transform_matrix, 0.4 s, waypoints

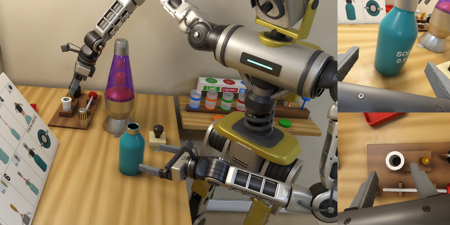R 270 -640 131, 32 -26 -91, -63 -78 0, 54. L 299 -177 91, 19 -96 -22, -98 -20 0, 110. Base. Camera 901 313 728, -68 -52 -52, -65 75 11
right matrix: 0.709 -0.626 0.324 0.270 -0.568 -0.780 -0.264 -0.640 0.418 0.003 -0.908 0.131; gripper: 0.054
left matrix: 0.049 -0.980 0.191 0.299 -0.219 -0.197 -0.956 -0.177 0.974 0.004 -0.224 0.091; gripper: 0.110
base: 0.000 0.000 0.000

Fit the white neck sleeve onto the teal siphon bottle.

right matrix: 0.709 -0.626 0.325 0.275 -0.571 -0.780 -0.257 -0.646 0.414 -0.003 -0.910 0.110
left matrix: 0.044 -0.984 0.175 0.300 -0.228 -0.180 -0.957 -0.190 0.973 0.002 -0.232 0.074
